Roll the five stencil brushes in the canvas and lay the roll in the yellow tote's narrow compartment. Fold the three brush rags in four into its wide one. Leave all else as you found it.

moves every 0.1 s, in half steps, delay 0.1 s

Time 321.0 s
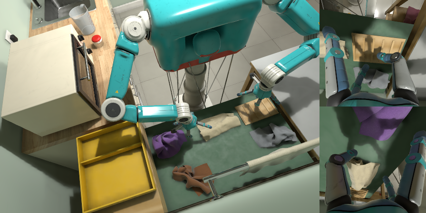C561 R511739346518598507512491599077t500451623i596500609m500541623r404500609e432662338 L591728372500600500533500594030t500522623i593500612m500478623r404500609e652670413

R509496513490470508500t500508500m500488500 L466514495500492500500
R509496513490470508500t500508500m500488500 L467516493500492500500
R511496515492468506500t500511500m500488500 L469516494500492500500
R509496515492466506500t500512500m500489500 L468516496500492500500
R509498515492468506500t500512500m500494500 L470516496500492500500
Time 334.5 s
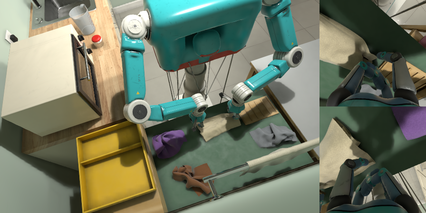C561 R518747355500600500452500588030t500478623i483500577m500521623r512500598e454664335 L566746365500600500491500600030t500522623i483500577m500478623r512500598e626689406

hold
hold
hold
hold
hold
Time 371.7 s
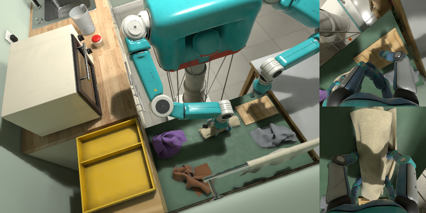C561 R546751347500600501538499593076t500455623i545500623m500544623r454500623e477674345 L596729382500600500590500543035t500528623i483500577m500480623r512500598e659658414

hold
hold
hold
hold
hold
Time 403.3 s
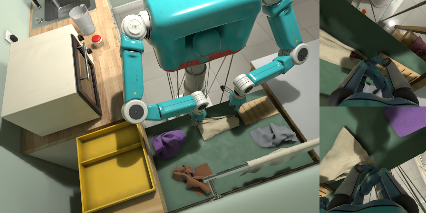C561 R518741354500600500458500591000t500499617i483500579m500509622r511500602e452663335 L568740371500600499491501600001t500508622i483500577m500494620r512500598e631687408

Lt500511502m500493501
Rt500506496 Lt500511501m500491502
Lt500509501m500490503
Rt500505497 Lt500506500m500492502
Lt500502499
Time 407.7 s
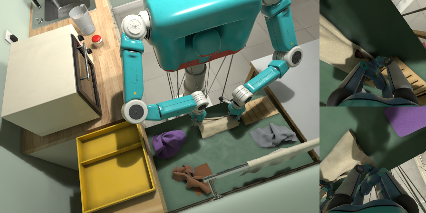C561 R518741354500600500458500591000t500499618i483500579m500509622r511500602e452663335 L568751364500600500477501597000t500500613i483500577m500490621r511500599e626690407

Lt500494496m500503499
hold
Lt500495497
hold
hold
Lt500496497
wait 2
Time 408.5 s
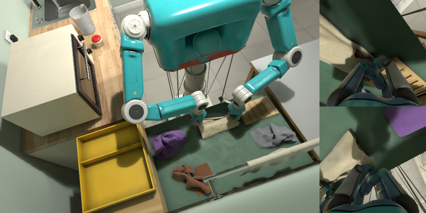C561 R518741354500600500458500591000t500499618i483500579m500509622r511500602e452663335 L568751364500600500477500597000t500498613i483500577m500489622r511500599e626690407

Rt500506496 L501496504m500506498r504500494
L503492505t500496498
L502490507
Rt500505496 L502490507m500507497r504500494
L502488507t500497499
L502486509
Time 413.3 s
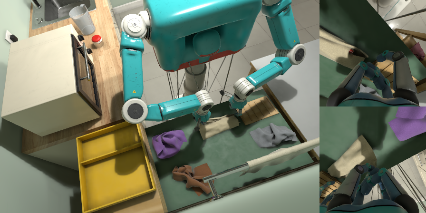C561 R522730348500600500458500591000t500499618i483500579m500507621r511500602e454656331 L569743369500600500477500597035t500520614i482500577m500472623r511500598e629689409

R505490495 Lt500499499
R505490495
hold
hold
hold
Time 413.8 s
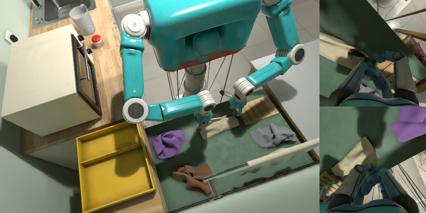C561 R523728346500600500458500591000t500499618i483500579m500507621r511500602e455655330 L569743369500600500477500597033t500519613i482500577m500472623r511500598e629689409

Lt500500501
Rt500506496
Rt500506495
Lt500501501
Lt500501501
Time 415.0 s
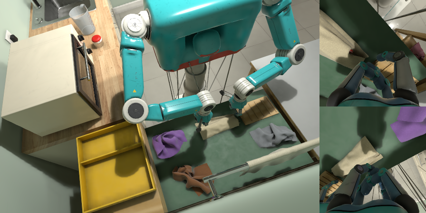C561 R523728346500600500458500591000t500500617i483500579m500508622r511500602e455655330 L569743369500600500477500597036t500521618i482500577m500472623r511500598e629689409

Lt500502502
Rt500493502m500506500
Rt500490503 Lt500501501
Rt500490503m500506500
Rt500490502m500507501
Rt500490501m500508501
Rt500490501m500509501
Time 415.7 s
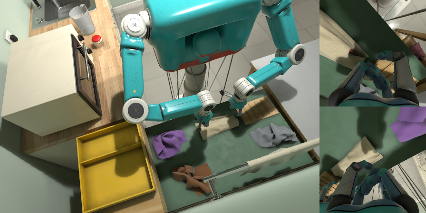C561 R523728346500600500458500591014t500488620i483500579m500515622r511500602e455655330 L569743369500600500477500597038t500523619i482500577m500472623r511500598e629689409

Rt500491500m500509501
Rt500495499
Rt500499499
Rt500502498
Rt500503497
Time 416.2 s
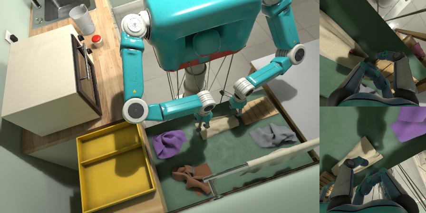C561 R523728346500600500458500591032t500479620i483500579m500524623r511500602e455655330 L569743369500600500477500597038t500523619i482500577m500472623r511500598e629689409

Rt500499501
Rt500496504
R500502502t500494505
R497510505500502500500
R493522511500504500500
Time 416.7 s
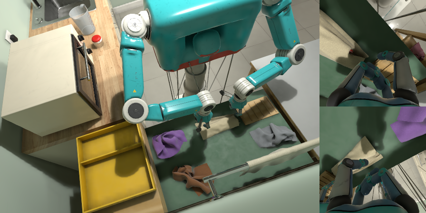C561 R523730347500600500458500591036t500476623i483500579m500525623r511500602e455656331 L569743369500600500477500597038t500523619i482500577m500472623r511500598e629689409

R491530512
R490532514500504500500
R492534514
R493532513498504500500
R493528513500504500500
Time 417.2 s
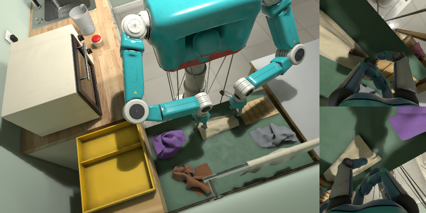C561 R521738350500600500461500592037t500475623i483500579m500525623r511500602e454662334 L569743369500600500477500597038t500523619i482500577m500472623r511500598e629689409

R494520509500502500500
R497508505
hold
hold
Rt500505500m500497501
hold
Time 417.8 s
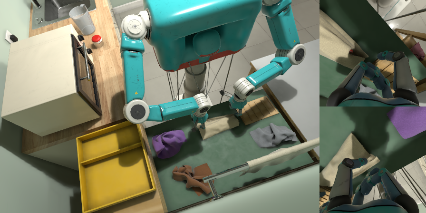C561 R520742351500600500462500593037t500475623i483500579m500525623r511500602e454664335 L569743369500600500477500597038t500523619i482500577m500472623r511500598e629689409

Rm500497500
hold
hold
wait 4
R497508505500504500500
R493518511500506500500
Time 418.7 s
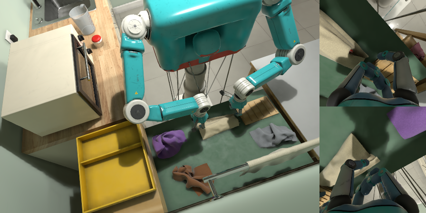C561 R520742351500600500463500593028t500480623i483500579m500522623r511500602e453664335 L569743369500600500477500597038t500523619i482500577m500472623r511500598e629689409

R493524513500506500500
R495526511500506500500
R499522506
R500518502500502500500
R500514502
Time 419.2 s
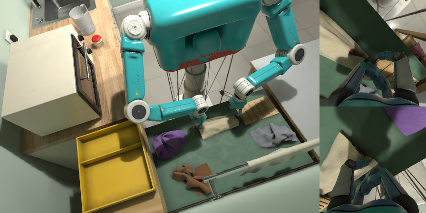C561 R518749353500600500467500595028t500480623i483500579m500522623r511500602e453668338 L569743369500600500477500597038t500523619i482500577m500472623r511500598e629689409

R500510502
R500504500
hold
hold
Rt500508500m500494501
Rt500512499m500493500
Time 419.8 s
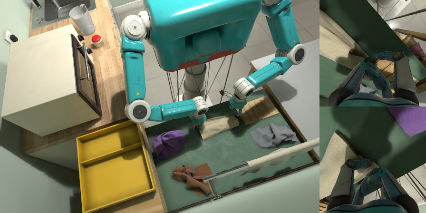C561 R518751353500600500468500595028t500480623i483500579m500521623r511500602e454669338 L569743369500600500477500597038t500523619i482500577m500472623r511500598e629689409

Rt500512498m500492499
R500498502t500515495m500490497
Rm500490497
Rm500490497
Rt500505496m500491497
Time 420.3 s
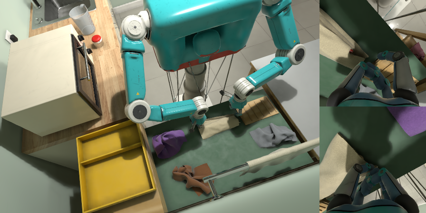C561 R518751353500600500468500595000t500497620i483500579m500511622r511500602e454669338 L569743369500600500477500597038t500523619i482500577m500472623r511500598e629689409

Rt500505497m500490496
Rm500489495
hold
hold
Rt500505497
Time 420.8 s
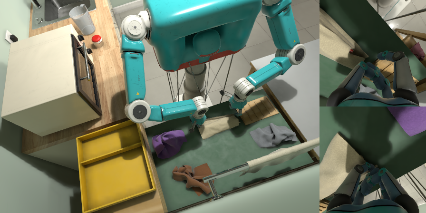C561 R518751354500600500468500595000t500496621i483500579m500509623r511500602e454669338 L569743369500600500477500597038t500523619i482500577m500472623r511500598e629689409

hold
hold
hold
hold
hold
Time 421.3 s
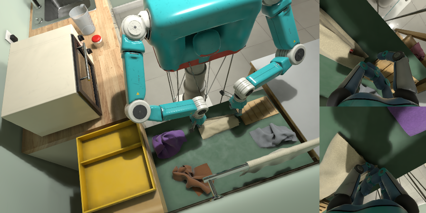C561 R518751354500600500468500595000t500496621i483500579m500509623r511500602e454669338 L569743369500600500477500597038t500523619i482500577m500472623r511500598e629689409

Rt500505496
hold
Rt500506496
Rt500507496
Rt500507495
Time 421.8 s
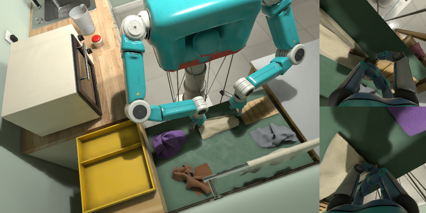C561 R518751353500600500468500595000t500496621i483500579m500509623r511500602e454669338 L569743369500600500477500597038t500523619i482500577m500472623r511500598e629689409

R500494502
R497488503
R497484505
R499484506t500507496
R499482504
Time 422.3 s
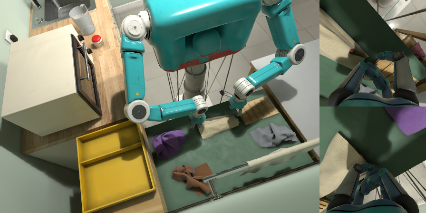C561 R518749354500600500468500595000t500496621i483500579m500509623r511500602e453668337 L569743369500600500477500597038t500523619i482500577m500472623r511500598e629689409

R499482504t500507495
R500480502t500506496
R500478502
R500478500
R502478499
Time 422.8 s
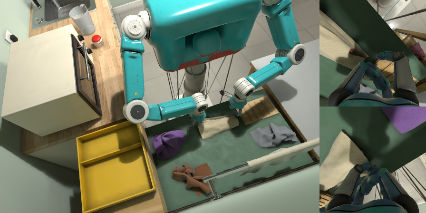C561 R518744354500600500468500595000t500495621i483500579m500509623r511500602e452666336 L569743369500600500477500597038t500523619i482500577m500472623r511500598e629689409

R505478497
R505480495
R505480495
R505482495
R508482494
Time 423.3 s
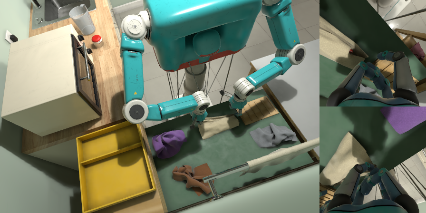C561 R519739353500600500468500595000t500496621i483500579m500509623r511500602e453663334 L569743369500600500477500597038t500523619i482500577m500472623r511500598e629689409

R508484494
R506486493
R506488493
Rt500507495
R502494500
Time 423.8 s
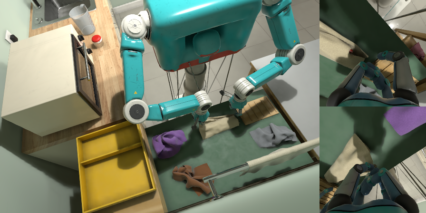C561 R521736351500600500468500595000t500496621i483500579m500509623r511500602e454661333 L569743369500600500477500597038t500523619i482500577m500472623r511500598e629689409

hold
hold
hold
Rt500507496
hold
Rt500507495
Rt500506496
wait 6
R504494499
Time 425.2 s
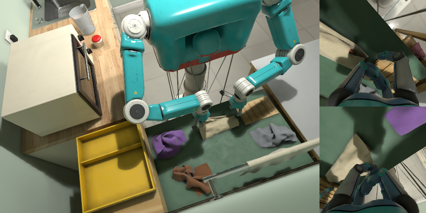C561 R521736351500600500468500595000t500495621i483500579m500509622r511500602e454661333 L569743369500600500477500597038t500523619i482500577m500472623r511500598e629689409

R509488498
R509484496
R509484496t500507496
R511484497t500507495
R514482495
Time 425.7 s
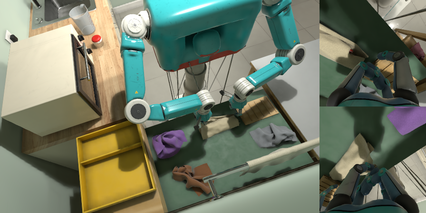C561 R524732350500600500468500595000t500496621i483500579m500509623r511500602e456660332 L569743369500600500477500597038t500523619i482500577m500472623r511500598e629689409

R514482493
R515482491t500508495
R517482490
R517482490t500507496
R517484490
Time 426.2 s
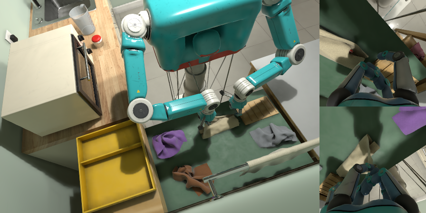C561 R529728347500600500468500595000t500496621i483500579m500509623r511500602e460657331 L569743369500600500477500597038t500523619i482500577m500472623r511500598e629689409

R516486488
R516486488
R516486486t500506496
R516488488
R514490487
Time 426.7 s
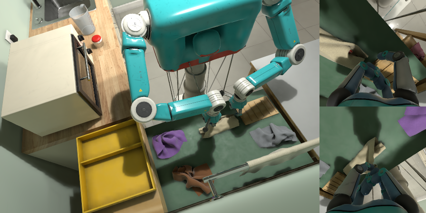C561 R533725343500600500468500595000t500496621i483500579m500509623r511500602e464655331 L569743369500600500477500597038t500523619i482500577m500472623r511500598e629689409

R512492487
R511492488
R511492490
R509494490
hold
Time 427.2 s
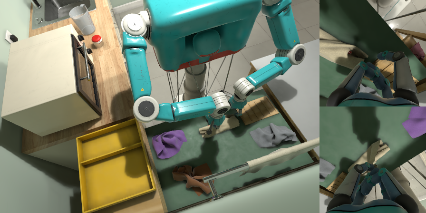C561 R536724340500600500468500595000t500496621i483500579m500509623r511500602e466654330 L569743369500600500477500597038t500523619i482500577m500472623r511500598e629689409

hold
hold
R500496500
hold
hold
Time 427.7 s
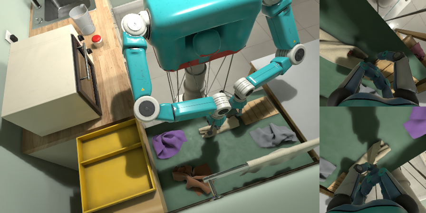C561 R536723339500600500468500595000t500496621i483500579m500509623r511500602e466654330 L569743369500600500477500597038t500523619i482500577m500472623r511500598e629689409

R500498502t500507495
hold
hold
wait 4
R506502493
R510506484
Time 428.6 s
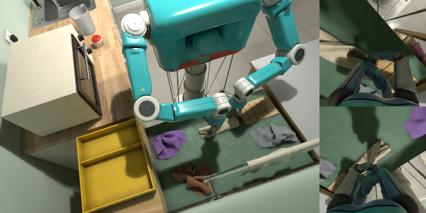C561 R536724339500600500468500595000t500495621i483500579m500509622r511500602e467654331 L569743369500600500477500597038t500523619i482500577m500472623r511500598e629689409

R513508483
R515512481
R515514481
R513516481
R511520480
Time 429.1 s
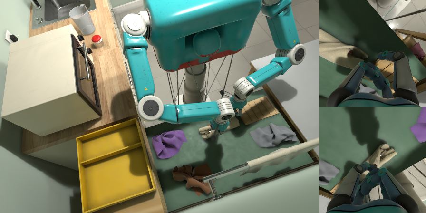C561 R540727334500600500468500595000t500496621i483500579m500509622r511500602e471655332 L569743369500600500477500597038t500523619i482500577m500472623r511500598e629689409

R507524479498500500500
R507528481
R506528483
R506528485
R505528487
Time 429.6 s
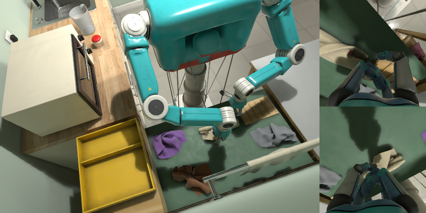C561 R543736328500600500468500595000t500496621i483500579m500509622r511500602e475659334 L569743369500600500477500597038t500523619i482500577m500472623r511500598e629689409

R503528488
R502526490
R501524494
R501520496
R500512498
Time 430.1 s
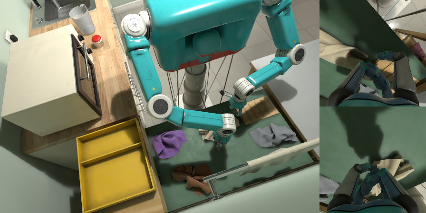C561 R543743325500600500468500595000t500496620i483500579m500509623r511500602e477663337 L569743369500600500477500597038t500523619i482500577m500472623r511500598e629689409

R500502500
hold
hold
hold
Rt500503498m500498499
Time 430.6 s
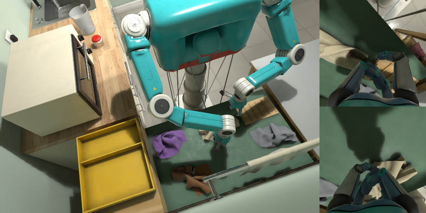C561 R543745325500600500468500595000t500495620i483500579m500509622r511500602e478663337 L569743369500600500477500597038t500523619i482500577m500472623r511500598e629689409

Rt500489502m500506500
hold
Rm500506500
Rt500490501m500506499
Rt500490501m500507500
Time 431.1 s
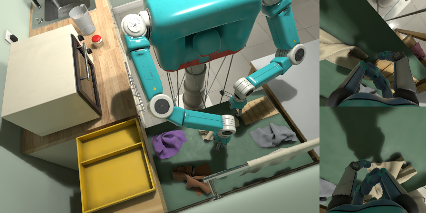C561 R543745325500600500468500595020t500482623i483500579m500515622r511500602e478663337 L569743369500600500477500597038t500523619i482500577m500472623r511500598e629689409

Rt500490500m500508500
Rt500491500m500509502
Rt500495499m500510501
Rt500498499m500507501
Rt500501498
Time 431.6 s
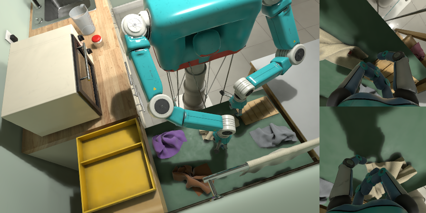C561 R543745325500600500468500595040t500473622i483500579m500526623r511500602e478663337 L569743369500600500477500597038t500523619i482500577m500472623r511500598e629689409

Rt500503498
R500494502t500500501
R498476501t500498502 L500496494
R496458501 L498494483
R491458502 L497494479
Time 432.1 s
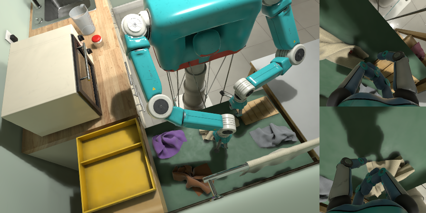C561 R543740325500600500468500595042t500473623i483500579m500528623r511500602e476661336 L569743367500600500477500597038t500523619i482500577m500472623r511500598e629688408

R484470506500502500500 L500496477
R471478525 L500496477
R457484545500504500500 L499496479
R450490559502504500500 L497498479
R452494564 L497498479
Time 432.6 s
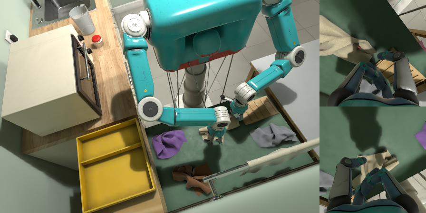C561 R533735336500600500470500595042t500472623i483500579m500528623r511500602e465659333 L569743360501600500477500597038t500523619i482500577m500472623r511500598e627687404

R462502560500502500500 L499498479500502502500
R471508550 L501498480500506502500
R479514542 L501498480500506500500
R485516535 L501500482500506500500
R492510523
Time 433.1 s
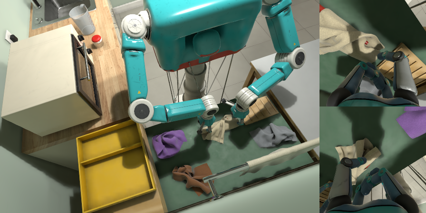C561 R526738347500600499471501596042t500472623i483500579m500528623r511500602e458663334 L569743355500600500482500598038t500523619i482500577m500472623r511500598e625686400

L500498498
hold
hold
Rt500508500m500492500
Rt500511500
hold
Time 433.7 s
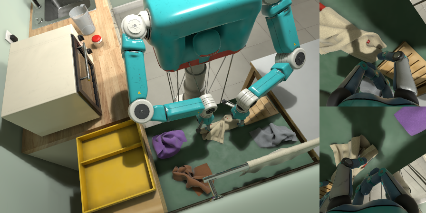C561 R526738348500600500471500596032t500478623i483500579m500524623r511500602e458663334 L569743354500600500482500598038t500523619i482500577m500472623r511500598e625686400

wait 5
Rt500501500
Rt500502499
hold
hold
R497504512t500501499
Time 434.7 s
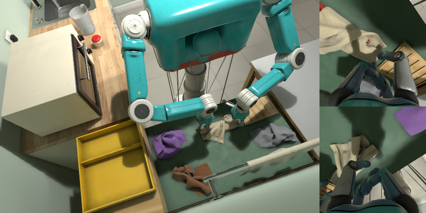C561 R526738348500600500471500596022t500485622i483500579m500520623r511500602e458663334 L569743354500600500482500598038t500523619i482500577m500472623r511500598e625686400

R495512521 L502500500
R496514524 L502502500
R496514522 L502504500
R496516517 L502508500e501498496
R497520514 L500510500
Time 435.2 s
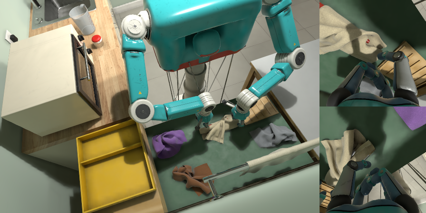C561 R525742353500600500471500596021t500486621i483500579m500520623r511500602e458667336 L569744354500600500482500598038t500523619i482500577m500472623r511500598e626686400

R498522508 L500514500
R500522500 L500518502
R501514494 L501516502
R502506490 L500510502
R504500483 L500506502
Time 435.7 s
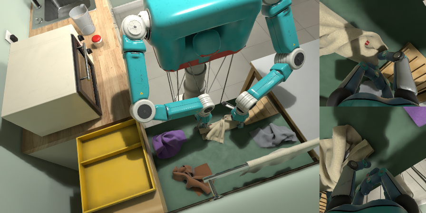C561 R525748353500600500471500596021t500486621i483500579m500520623r511500602e459669338 L569749354500600500482500598038t500523619i482500577m500472623r511500598e625687401

R506498477
R508498477 L500500500
R506498483 L500500500
R502500490 L500500502
R499502496 L500500502
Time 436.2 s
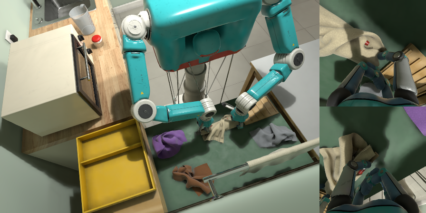C561 R527748348500600500471500596021t500486621i483500579m500520623r511500602e460668337 L569750354500600500482500598038t500523619i482500577m500472623r511500598e624687401

R498506500
R500508502
R500510502t500502498
R497514503t500504496
Rt500504496
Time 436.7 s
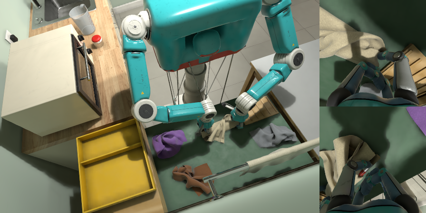C561 R527750347500600499471501596020t500487620i483500579m500520623r511500602e460669338 L569750354500600500482500598038t500523619i482500577m500472623r511500598e624687401

Rt500504496
Rt500501498
Rt500501498
Rt500500498
hold
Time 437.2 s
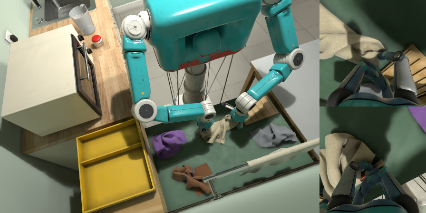C561 R526751347500600500471500596016t500491615i483500579m500520623r511500602e460669338 L569750354500600500482500598038t500523619i482500577m500472623r511500598e624687401

hold
hold
hold
hold
hold
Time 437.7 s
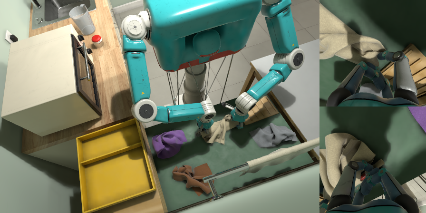C561 R527751347500600500471500596016t500491614i483500579m500520623r511500602e460669338 L569750354500600500482500598038t500523619i482500577m500472623r511500598e624687401

hold
hold
Rt500500501
hold
R498492501
